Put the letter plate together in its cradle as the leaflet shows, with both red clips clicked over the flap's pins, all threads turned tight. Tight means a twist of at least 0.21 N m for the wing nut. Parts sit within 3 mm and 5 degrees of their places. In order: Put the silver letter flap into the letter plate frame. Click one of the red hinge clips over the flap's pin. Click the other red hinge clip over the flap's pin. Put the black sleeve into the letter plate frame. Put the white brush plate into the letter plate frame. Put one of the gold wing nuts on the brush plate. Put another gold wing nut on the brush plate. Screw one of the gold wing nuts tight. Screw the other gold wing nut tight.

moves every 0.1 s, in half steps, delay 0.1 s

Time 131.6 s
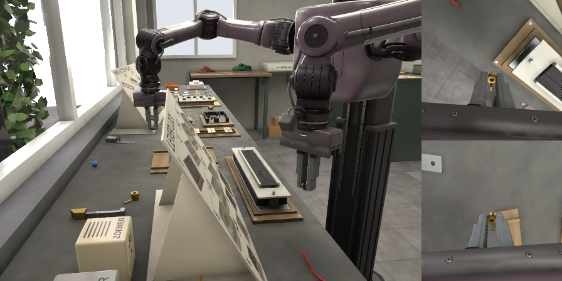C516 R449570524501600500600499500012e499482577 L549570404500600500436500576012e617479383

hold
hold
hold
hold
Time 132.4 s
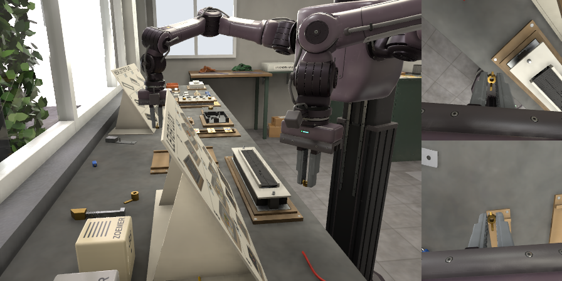C516 R454569523500600500599500513012e500480578 L549569405500600500424500565012e617479383

R560488474500418500500e505484504 L481484509499404502500e475490505
R562488475500408500500e504484499 L482486511500394500500e475484507
R559488476500402500500e503482497 L485486510500390500500e474484509
R554490479500398500500e502482494 L485486510500388500500e477494508
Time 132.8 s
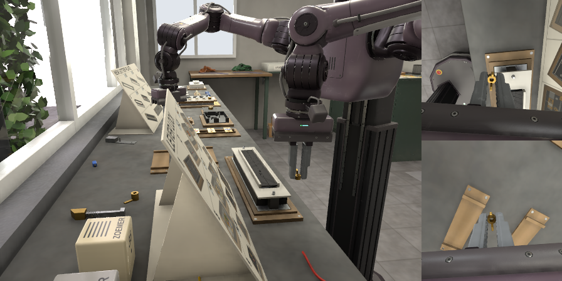C516 R467567518500600500571500570012e501476579 L545565407500600500400500496012e613475385

R551490477498398499500e503482490 L485486510500388500500e477488508
R550492479501398498500 L485488510500390500500e479486508
R549492481500398500500 L484488512499390502500e477494508
R547490481498396499500e500492492 L482488511499390502500e476486510
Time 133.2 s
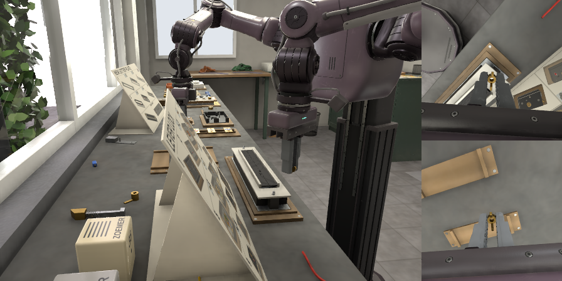C516 R478565513500600500500500600012e502472579 L541563409500600500437500423012e608473386

R546490480500396500500 L482488511500390500500e474488511
R545492482500396500500 L480490511502394501500e474496509
R545492482500396500500 L482500511502410501500e474492511
R546490480500396500500 L485508510500430500500e476492510
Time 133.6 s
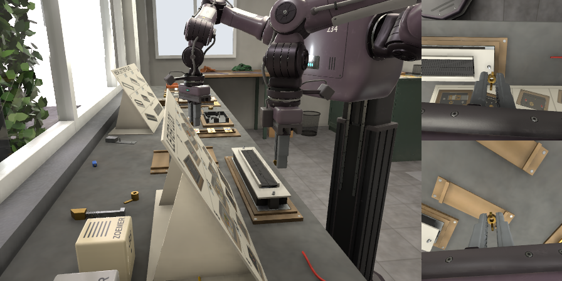C516 R488563509500600500428500570012e503469577 L536561412500600500512500401012e604471388

R546490480500396500500 L492516506500458500500
R545492482500396500500 L499520502499482502500
R547492481500396500500 L502512501499494502500
R550490479501396498500e504478474
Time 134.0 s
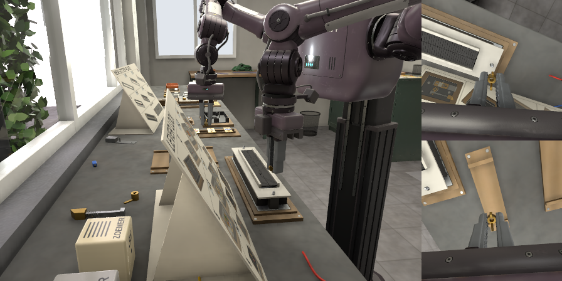C516 R497562504499600500400499497012e503464573 L534565412500600500539500408012e601471389

R550490479501398498500e505476470
R550492479498398499500e507476471
R552494478498398499500
R555494477500400500500 L502500501
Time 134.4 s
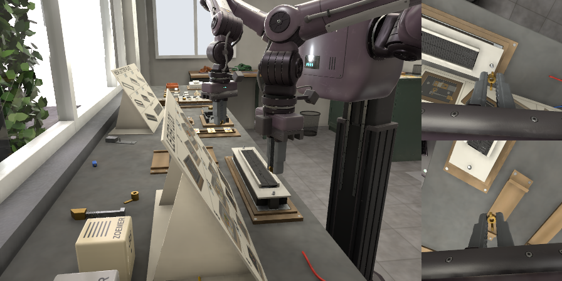C516 R508560499500600500432500427012e505459568 L534565412500600500539500408012e601471389

R559496476500406500500
R562500475500412500500
R555508477500428500500e506486452
R545516482500448500500 L501498502
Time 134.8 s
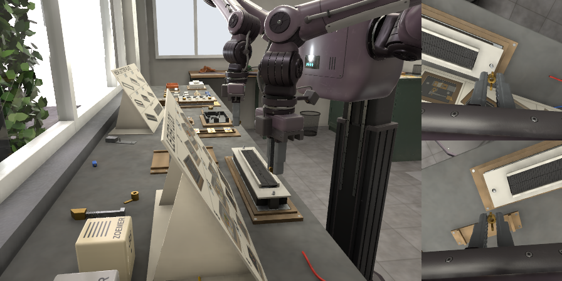C516 R521560494500600500495500400012e506455559 L534565412500600500539500408012e601471389

R526522491500472500500
R509522498498490499500
R501514502
R501504504500500500500
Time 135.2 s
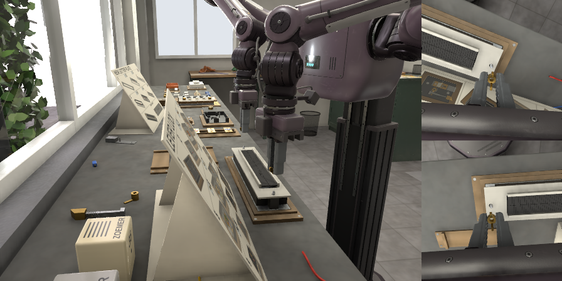C516 R525565491500600500514500401012e506455552 L534565412500600500539500408012e601471389

hold
hold
hold
hold
hold
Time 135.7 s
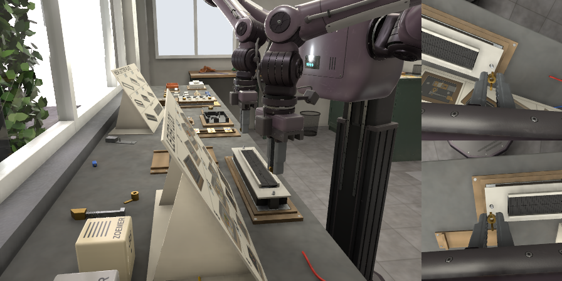C516 R525565492500600500514500401012e506455552 L534565412500600500539500408012e601471389

hold
R498500501
hold
hold
R501498502
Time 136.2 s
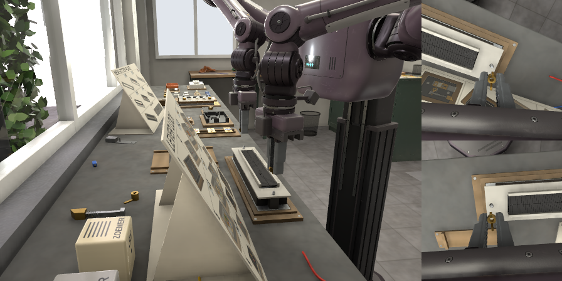C516 R525565492500600500513500401012e506455552 L534565412500600500539500408012e601471389

hold
R501500502 L501500502
R501512502 L501512502
R503526503 L502526501
R504536501 L500536500
R502538501 L500538500
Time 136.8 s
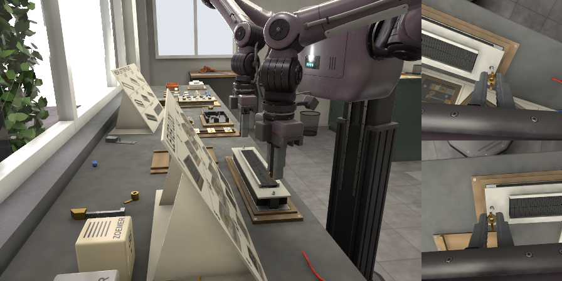C516 R525569492500600500513500401012e505457551 L534569412500600500539500408012e600473389

R502530501 L502530501
R503520503 L504520501
R501514502 L503514503
R501510502500508500500 L501510502500506500500
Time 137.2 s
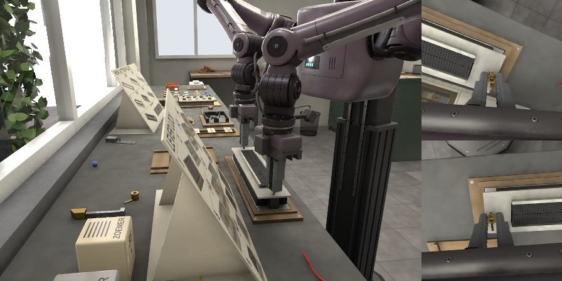C516 R525575492500600500513500401012e503461548 L534575412500600500539500408012e598476388

R501506502500546500500 L499504502500546500500e489488507
R501502502500580500500 L500502500500580500500
R499500502500560500500 L500502500498560499500
L500502500498522499500
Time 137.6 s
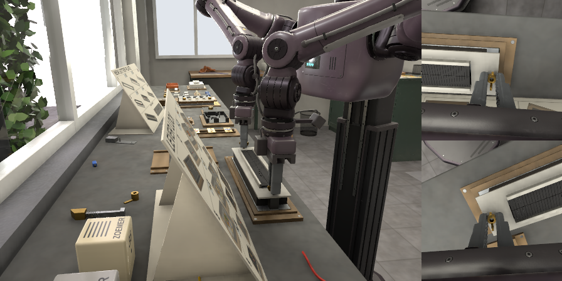C516 R525576492500600500476500403012e502464548 L534576412500600500502500400012e597474389

hold
R499500502500500500500
R499500502500508500500 L500502500500508500500
R501500502500548500500e498506501 L502500501500546500500e498504499
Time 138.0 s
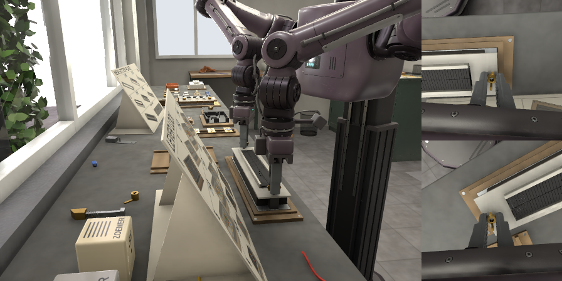C516 R525576492500600500472500404012e501465548 L534576412500600500497500400012e597474390

R501500502500590500500 L502500501500586500500
R501500502500608500500 L502500501500604500500
R501500502500610500500 L502500501500610500500e496504501
R501500502500610500500 L502500501500610500500
